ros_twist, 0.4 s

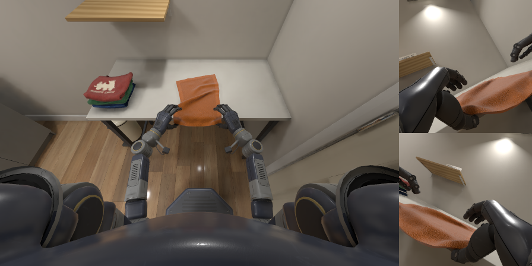R 518 -93 30, 66 50 -55, 55 17 82, 71, tips 15 2 125, 21 87 125, 4 89 125, -12 90 122, -26 83 111. L 515 110 31, 66 -51 -55, -54 18 -82, 69, tips 15 -6 124, 21 -90 126, 4 -89 125, -13 -92 122, -26 -83 111. Base. Head 0 60. Camera 99 0 585, 50 0 -87, 0 -100 0

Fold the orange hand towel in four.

right_twist: {linear: {x: -0.007, y: -0.002, z: -0.010}, angular: {x: 0.00, y: 0.00, z: 0.00}}
right_gripper: {position: 0.059}
right_thumb: {thumb_x: 0.000, thumb_y: 0.008, thumb_z: 0.000}
right_index: {index_x: 0.000, index_y: -0.017, index_z: 0.000}
right_middle: {middle_x: 0.000, middle_y: -0.016, middle_z: 0.000}
right_ring: {ring_x: 0.000, ring_y: -0.016, ring_z: 0.000}
right_little: {little_x: -0.001, little_y: 0.010, little_z: 0.001}
left_twist: {linear: {x: -0.007, y: 0.001, z: -0.010}, angular: {x: 0.00, y: 0.00, z: 0.00}}
left_gripper: {position: 0.055}
left_thumb: {thumb_x: 0.000, thumb_y: -0.014, thumb_z: 0.000}
left_index: {index_x: 0.000, index_y: 0.013, index_z: 0.000}
left_middle: {middle_x: 0.000, middle_y: 0.016, middle_z: 0.000}
left_ring: {ring_x: 0.000, ring_y: 0.016, ring_z: 0.000}
left_little: {little_x: -0.001, little_y: -0.010, little_z: 0.000}
cmd_vel: {linear: {x: 0.000, y: 0.000}, angular: {z: 0.000}}
head: {pan: 0.00, tilt: 0.00}
